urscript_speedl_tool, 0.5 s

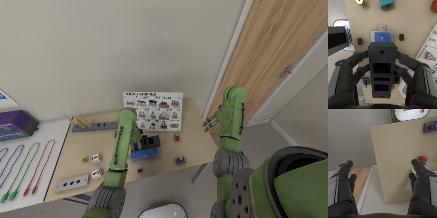R 320 623 426, 0 100 0, -99 0 -11, 126, tips 18 -74 147, 18 74 147, -18 74 147, -18 -74 147. L -154 669 335, 2 100 0, -21 0 98, 50, tips 18 33 146, 18 -33 146, -18 -33 146, -18 33 146. Base. Camera 824, 0 74 67, 100 0 0

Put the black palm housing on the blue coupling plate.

speedl(in_tool([0.000, 0.000, 0.000, 0.00, 0.00, 0.00]), a=5) # right
rq_move(0) # right
set_thumb([0.000, 0.000, 0.000]) # right
set_index([0.000, 0.000, 0.000]) # right
set_middle([0.000, 0.000, 0.000]) # right
set_ring([0.000, 0.000, 0.000]) # right
speedl(in_tool([0.036, -0.003, 0.008, 0.01, -0.01, 0.00]), a=5) # left
rq_move(185) # left
set_thumb([0.000, 0.000, 0.000]) # left
set_index([0.000, 0.000, 0.000]) # left
set_middle([0.000, 0.000, 0.000]) # left
set_ring([0.000, 0.000, 0.000]) # left
set_base([0.000, 0.000, 0.000])
